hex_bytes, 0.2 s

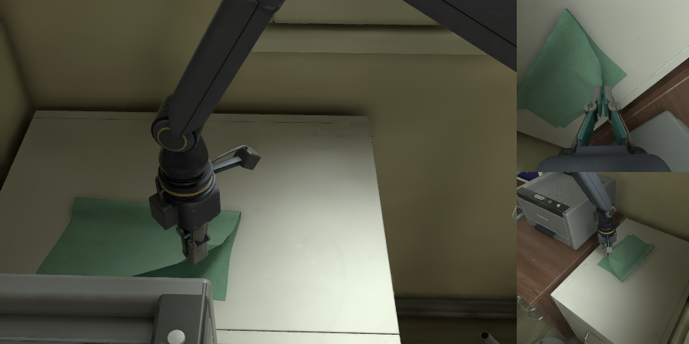R -88 670 503, 0 100 0, 65 0 -76, 2. Camera 739, 0 72 70, 100 0 0

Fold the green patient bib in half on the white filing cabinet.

7FC8B087B7FF7FF7E5FB0
